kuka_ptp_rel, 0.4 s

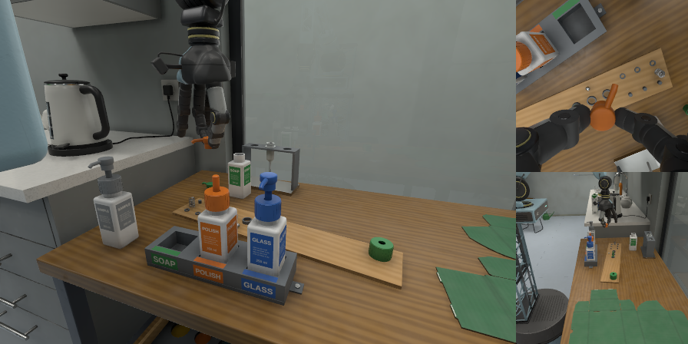R joints -27 34 -21 120 25 29 -66, 610 96 235, 1 1 -100, 59 81 1, 21, tips 0 -23 175, 30 101 175, 0 21 177, -30 94 176. Torso joints 644. Base. Camera 130 -193 339, 89 33 -32, 35 -94 0

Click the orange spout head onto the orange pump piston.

PTP_REL {A1 10.51, A2 -5.68, A3 8.24, A4 10.38, A5 -7.54, A6 -7.21, A7 -29.90}
GRIP(6.2)
